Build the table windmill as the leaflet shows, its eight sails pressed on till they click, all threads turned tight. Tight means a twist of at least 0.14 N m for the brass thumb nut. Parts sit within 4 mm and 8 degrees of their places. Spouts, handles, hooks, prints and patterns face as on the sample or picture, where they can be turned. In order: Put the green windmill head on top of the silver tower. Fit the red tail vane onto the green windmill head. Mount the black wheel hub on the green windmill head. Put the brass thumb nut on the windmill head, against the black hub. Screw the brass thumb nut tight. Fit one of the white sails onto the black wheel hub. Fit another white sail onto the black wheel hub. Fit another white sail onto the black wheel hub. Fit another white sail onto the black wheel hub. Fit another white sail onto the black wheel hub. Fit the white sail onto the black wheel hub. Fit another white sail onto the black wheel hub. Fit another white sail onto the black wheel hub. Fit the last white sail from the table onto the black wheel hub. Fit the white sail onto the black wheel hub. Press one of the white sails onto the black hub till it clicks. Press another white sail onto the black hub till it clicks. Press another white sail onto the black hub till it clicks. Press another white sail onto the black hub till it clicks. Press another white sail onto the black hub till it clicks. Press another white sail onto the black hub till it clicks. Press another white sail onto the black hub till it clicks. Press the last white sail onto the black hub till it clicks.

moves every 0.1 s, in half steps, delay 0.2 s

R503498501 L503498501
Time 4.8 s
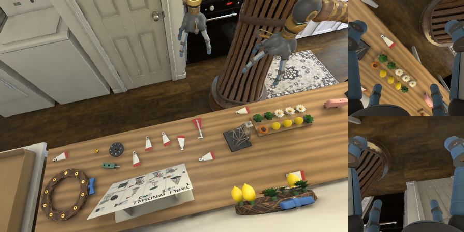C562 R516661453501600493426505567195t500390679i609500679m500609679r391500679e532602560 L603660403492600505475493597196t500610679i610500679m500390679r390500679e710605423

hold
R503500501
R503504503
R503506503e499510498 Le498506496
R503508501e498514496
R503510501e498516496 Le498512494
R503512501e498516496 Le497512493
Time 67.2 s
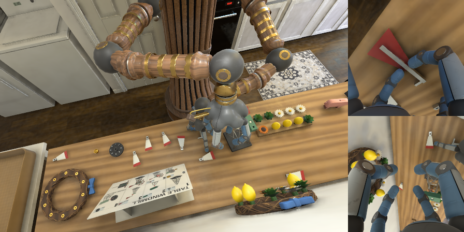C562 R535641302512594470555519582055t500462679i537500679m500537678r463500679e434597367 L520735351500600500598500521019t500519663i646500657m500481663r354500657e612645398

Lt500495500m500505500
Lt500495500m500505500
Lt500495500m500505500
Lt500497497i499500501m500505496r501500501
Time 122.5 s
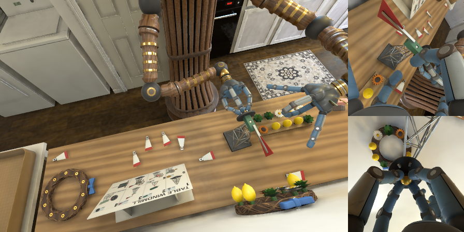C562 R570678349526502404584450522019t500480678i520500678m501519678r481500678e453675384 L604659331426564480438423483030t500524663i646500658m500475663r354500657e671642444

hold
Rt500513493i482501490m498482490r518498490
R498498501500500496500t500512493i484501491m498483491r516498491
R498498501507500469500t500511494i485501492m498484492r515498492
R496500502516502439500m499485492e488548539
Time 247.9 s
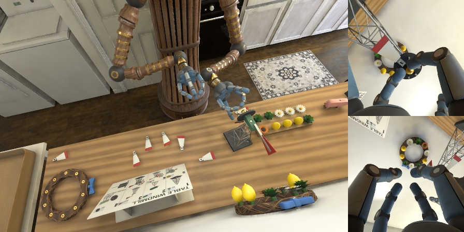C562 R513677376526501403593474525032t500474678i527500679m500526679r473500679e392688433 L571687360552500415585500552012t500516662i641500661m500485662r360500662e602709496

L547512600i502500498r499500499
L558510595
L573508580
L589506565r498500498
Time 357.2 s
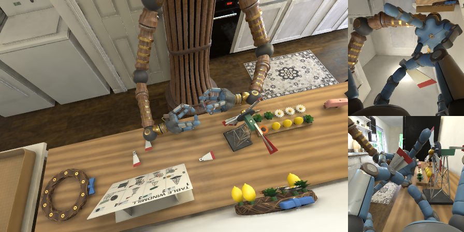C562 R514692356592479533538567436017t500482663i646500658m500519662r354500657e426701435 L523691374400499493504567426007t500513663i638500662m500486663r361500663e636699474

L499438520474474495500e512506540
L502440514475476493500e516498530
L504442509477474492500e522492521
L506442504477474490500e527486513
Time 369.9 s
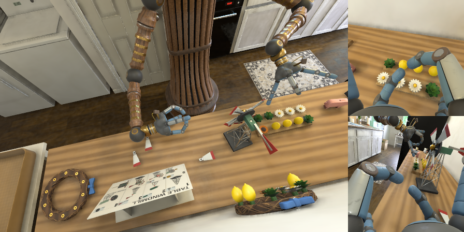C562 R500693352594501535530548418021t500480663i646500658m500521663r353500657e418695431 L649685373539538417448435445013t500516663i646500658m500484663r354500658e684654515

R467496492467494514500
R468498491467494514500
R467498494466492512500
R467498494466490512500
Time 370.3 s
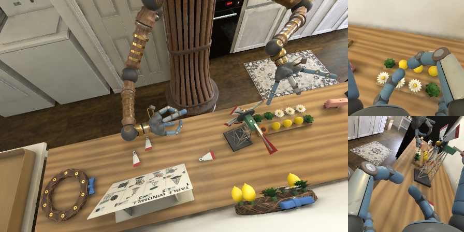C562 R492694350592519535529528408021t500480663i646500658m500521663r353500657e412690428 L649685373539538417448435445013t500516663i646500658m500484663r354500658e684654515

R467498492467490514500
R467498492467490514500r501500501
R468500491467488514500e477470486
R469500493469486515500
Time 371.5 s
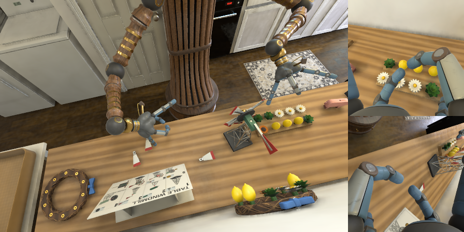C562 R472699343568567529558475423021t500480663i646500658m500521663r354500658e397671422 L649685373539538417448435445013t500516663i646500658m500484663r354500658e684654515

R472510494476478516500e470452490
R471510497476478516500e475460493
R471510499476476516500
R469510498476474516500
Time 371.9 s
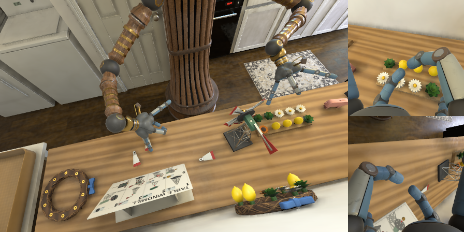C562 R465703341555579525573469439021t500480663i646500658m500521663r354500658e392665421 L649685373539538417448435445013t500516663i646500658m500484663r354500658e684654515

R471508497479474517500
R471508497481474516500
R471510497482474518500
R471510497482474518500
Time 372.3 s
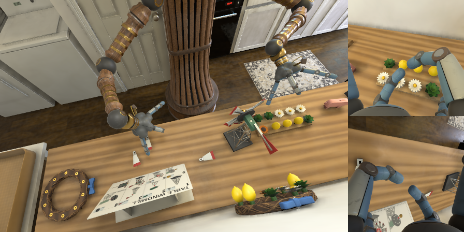C562 R458705340541589520587470461021t500480663i646500658m500521663r354500658e389660421 L649685373539538417448435445013t500516663i646500658m500484663r354500658e684654515

R473510498483472518500
R473510498484472519500e491474493
R471512499486472519500e491474493
R471514499486472519500e491478495
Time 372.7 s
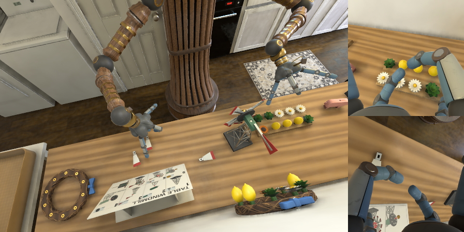C562 R451708339525596515596478484021t500480663i646500658m500521663r354500658e387656421 L649685373539538417448435445013t500516663i646500658m500484663r354500658e684654515

R471518497489472520500
R469522498489472520500
R468532496492476516500
R466540496494482513500
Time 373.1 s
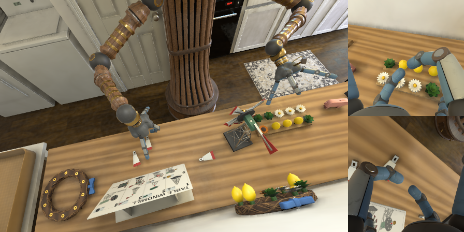C562 R444712338508599509599492507021t500480663i646500658m500521663r354500658e384651420 L649685373539538417448435445013t500516663i646500658m500484663r354500658e684654515

R478538498497490508500
R490528502
R499514503
hold
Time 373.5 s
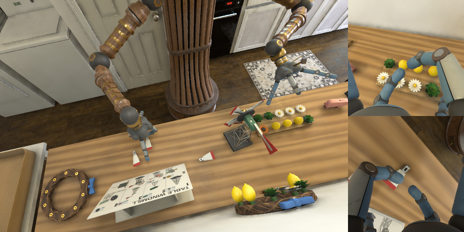C562 R438721337499600506598500519021t500480663i646500658m500521663r354500658e384651421 L649685373539538417448435445013t500516663i646500658m500484663r354500658e684654515

hold
hold
R499512503
R499530503
R499548503
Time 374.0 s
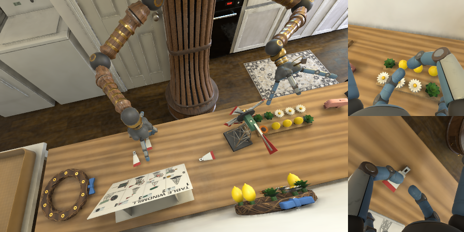C562 R438722337499600506598500518021t500480663i646500658m500521663r354500658e384653422 L649685373539538417448435445013t500516663i646500658m500484663r354500658e684654515

R499556503e511520500
R499544503
R501526502
R501510502
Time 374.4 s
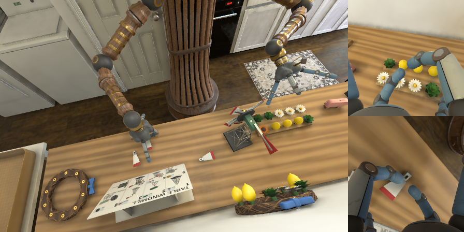C562 R438732337499600506598500518021t500480663i646500658m500521663r354500658e385657423 L649685373539538417448435445013t500516663i646500658m500484663r354500658e684654515

hold
hold
hold
Rt500506499m500495500
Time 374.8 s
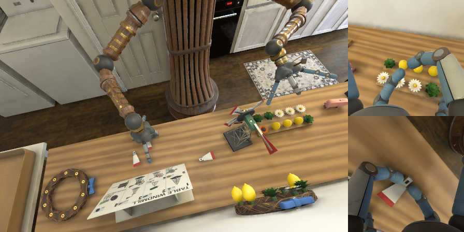C562 R438735337499600506598500518021t500480663i646500658m500521663r354500658e386658423 L649685373539538417448435445013t500516663i646500658m500484663r354500658e684654515

hold
Rt500505500m500495500
Rt500505500m500495500
Rt500505500m500495500
Rt500505500m500495500
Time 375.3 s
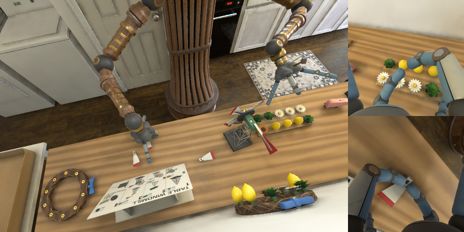C562 R438735337499600506598500518010t500486663i646500658m500516663r354500658e386658423 L649685373539538417448435445013t500516663i646500658m500484663r354500658e684654515

Rt500501499m500498498
Rt500503497i497500502m500494495r504500503
Rt500503496i495500505r508500506
Rt500505497i494500505m500493496r508500506
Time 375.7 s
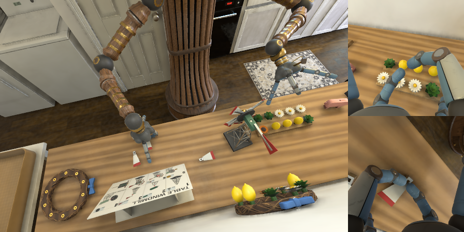C562 R438735337499600506598500518007t500488664i646500658m500514664r354500658e386658423 L649685373539538417448435445013t500516663i646500658m500484663r354500658e684654515

Ri492500506m500492495r508500506
Rt500506496i492500506r508500505
Ri492500506m500490493r508500505
Ri502500498r496500497
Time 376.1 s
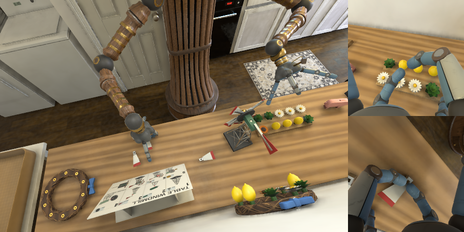C562 R438735337499600506598500518007t500488663i638500664m500514664r364500665e386658423 L649685373539538417448435445013t500516663i646500658m500484663r354500658e684654515

Ri502500498r496500497
Ri502500498r495500496
Ri502500498r497500498
Rr499500500
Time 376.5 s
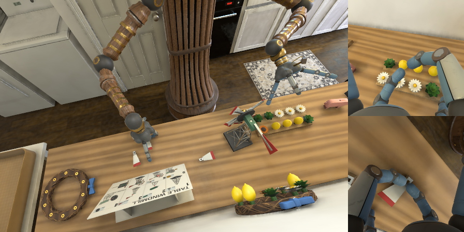C562 R438735337499600505598500518007t500488663i636500665m500514663r363500664e386658423 L649685373539538417448435445013t500516663i646500658m500484663r354500658e684654515

hold
Ri502500498
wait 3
R501490502
R502476504
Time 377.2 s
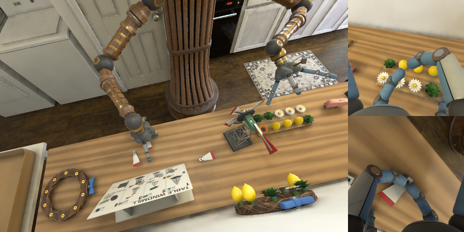C562 R438735337499600506598500518007t500488663i638500663m500514663r361500663e386658423 L649685373539538417448435445013t500516663i646500658m500484663r354500658e684654515

R508452503498500501500
R517432506496500500500
R539422510490498496500
R560422515484496493500e489486505
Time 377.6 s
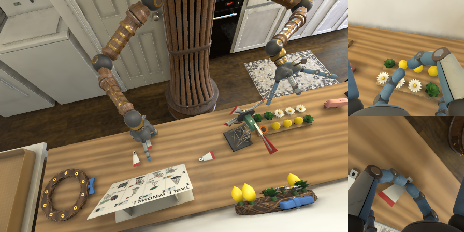C562 R439728337499600504598500518007t500488664i639500662m500514663r361500663e385656423 L649685373539538417448435445013t500516663i646500658m500484663r354500658e684654515

R575434519477496490500e490498513
R584448522469496489500e493516520
R591458522467496488500
R593464521465496488500
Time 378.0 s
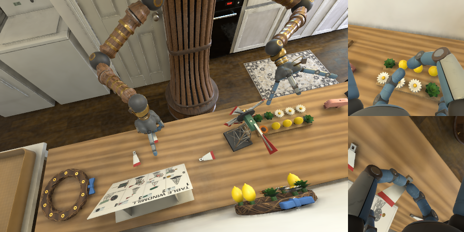C562 R453712339504599489598498521007t500488664i639500662m500514663r361500663e382654425 L649685373539538417448435445013t500516663i646500658m500484663r354500658e684654515

R593466523465496488500
R593468523465494488500
R591466523465494488500
R591466523465496488500
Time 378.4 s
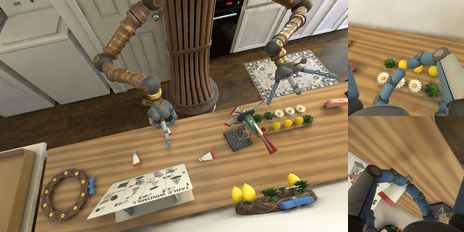C562 R474704343513592464597496524007t500488664i639500662m500514663r361500663e383661429 L649685373539538417448435445013t500516663i646500658m500484663r354500658e684654515

R591468523465496488500
R593468521465496488500
R593468521464496491500e540538492
R593468521464496491500e546538490
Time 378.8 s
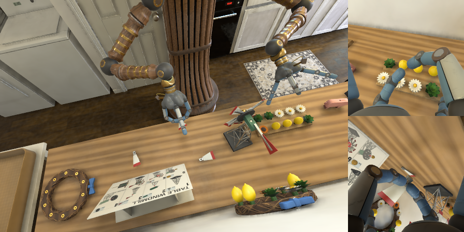C562 R494697347521579442596496529007t500488664i639500662m500514663r361500663e388670430 L649685373539538417448435445013t500516663i646500658m500484663r354500658e684654515

R593468523463496489500e553544492
R591468522463498489500
R591468522464498491500
R591468522464498491500
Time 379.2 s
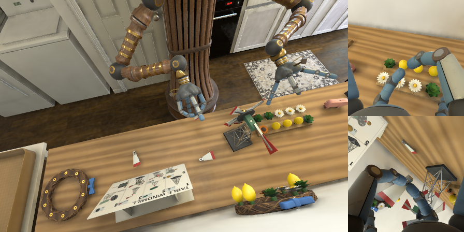C562 R515689351528559424595497532007t500488664i639500662m500514663r361500663e398678428 L649685373539539417448435445013t500516663i646500658m500484663r354500658e684654515

R590470520462498492500
R592470519462498492500
R592468519462498492500
R591470517464500491500
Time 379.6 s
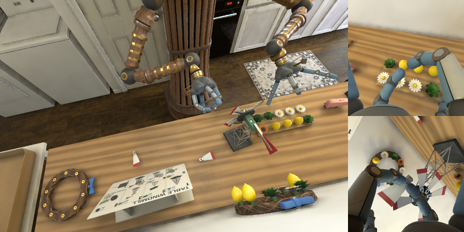C562 R536681354532534412594500534007t500488664i639500662m500514663r361500663e413688426 L649685373539539417448435445013t500516663i646500658m500484663r354500658e684654515

R593470510467500492500e585522481
R593470501472500494500e586510474
R582474484481500497500e578500468
R564480472490498497500
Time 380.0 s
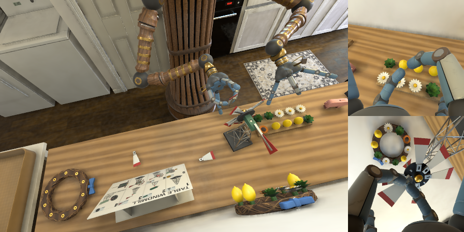C562 R557674357533510406594503534007t500488664i639500662m500514663r361500663e431694423 L649685373539539417448435445013t500516663i646500658m500484663r354500658e684654515

R537488470
R514494475
R501498487500500500500
R498498494
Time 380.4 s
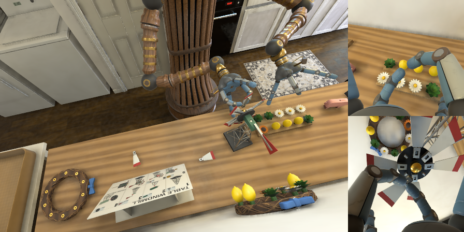C562 R570670352534503406594504534007t500488664i639500662m500514663r361500663e444694417 L649685373539539417448435445013t500516663i646500658m500484663r354500658e684654515

hold
hold
hold
hold
R494498500
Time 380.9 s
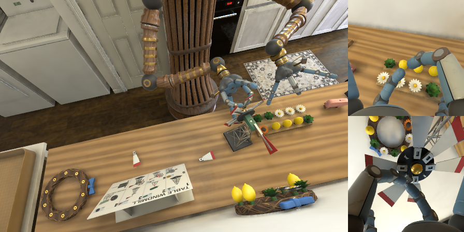C562 R570670350534503406594504534007t500488664i639500662m500514663r361500663e445693416 L649685373539538417448435445013t500516663i646500658m500484663r354500658e684654515

R492498501
hold
hold
R498500501
hold
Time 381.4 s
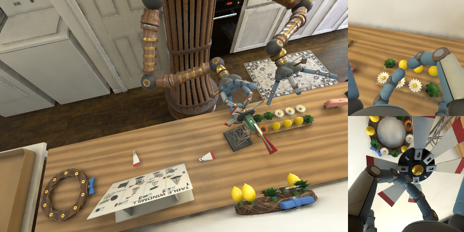C562 R569670350534503406594504534007t500488664i639500662m500514663r361500663e444693416 L649685373539538417448435445013t500516663i646500658m500484663r354500658e684654515

R499498498
R505496491499504498500
R507496486
R507496484
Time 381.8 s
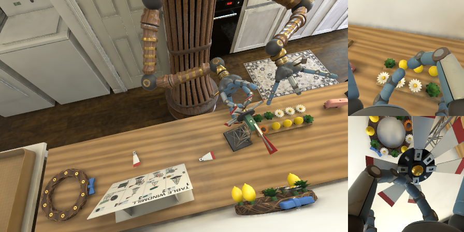C562 R570670349534503406594504534007t500488664i639500662m500514663r361500663e445693416 L649685373539538417448435445013t500516663i646500658m500484663r354500658e684654515

R503496486
R500498494
hold
hold
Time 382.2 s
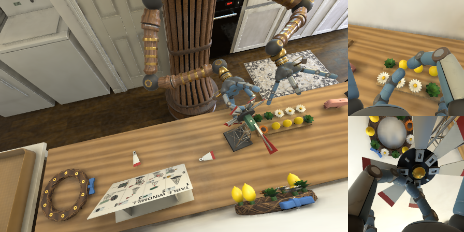C562 R571669346532503405595503532007t500488664i639500662m500514663r361500663e447693415 L649685373539539417448435445013t500516663i646500658m500484663r354500658e684654515

hold
hold
hold
R499498503
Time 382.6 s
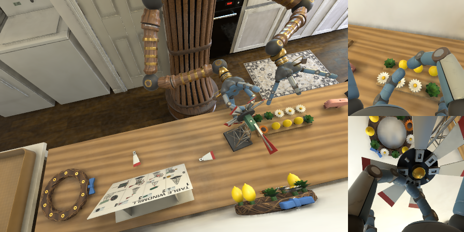C562 R571670346532503405595503532007t500488664i639500662m500514663r361500663e447693415 L649685373539538417448435445013t500516663i646500658m500484663r354500658e684654515

hold
hold
hold
hold
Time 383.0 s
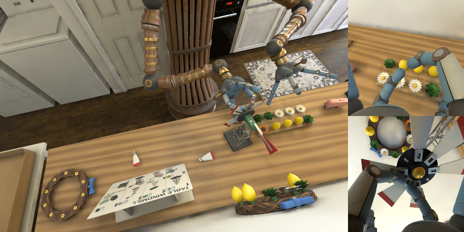C562 R572670346532503405595504532007t500488664i639500662m500514663r361500663e448693415 L649685373539538417448435445013t500516663i646500658m500484663r354500658e684654515

hold
hold
hold
hold
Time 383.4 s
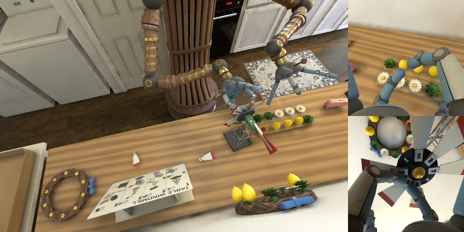C562 R572670346532503405595504532007t500488664i639500662m500514663r361500663e448693415 L649685373539538417448435445013t500516663i646500658m500484663r354500658e684654515

Rt500504497i501500499m500494496
Rt500501499i500500499m500499499
Rt500499500i500500501m500501500
Rt500498500i500500501m500502500
Rt500497500m500503500
Rt500496500i502500499m500502500r497500498
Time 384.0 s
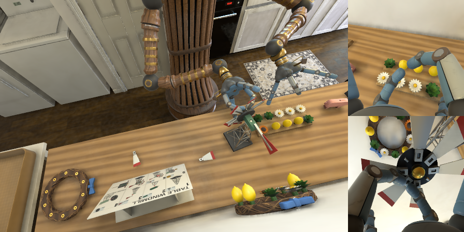C562 R572670346532503405595504532007t500487663i640500662m500515663r361500663e448693415 L649685373539538417448435445013t500516663i646500658m500484663r354500658e684654515

Rt500498500i504500497r495500496
Ri505500496r495500496
R496498506i504500497r496500497
R491498515t500500499
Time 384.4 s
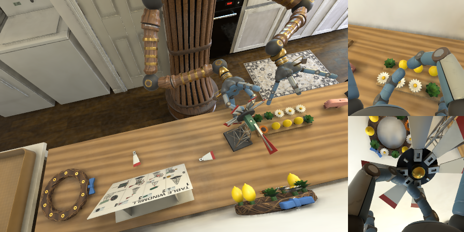C562 R572670346532503405595504532013t500484663i642500661m500517663r358500661e448693415 L649685373539538417448435445013t500516663i646500658m500484663r354500658e684654515

R478500526i501500499r499500499
R455502538r499500499
R431504539i501500499r498500498e438510529
R409504522i504500496m500499499e414498528
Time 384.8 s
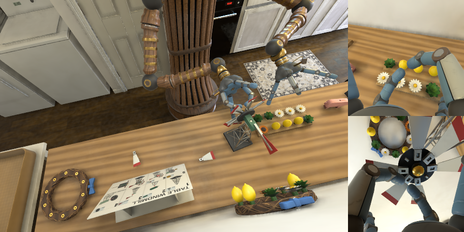C562 R569670350532503405594504533013t500484663i645500659m500517663r356500659e446694416 L649685373539539417448435445013t500516663i646500658m500484663r354500658e684654515

R397506501e400488530
R392510483506502493500i503500497r497500497e397482533
R396512473513502488500i504500497
R411512471521502483500
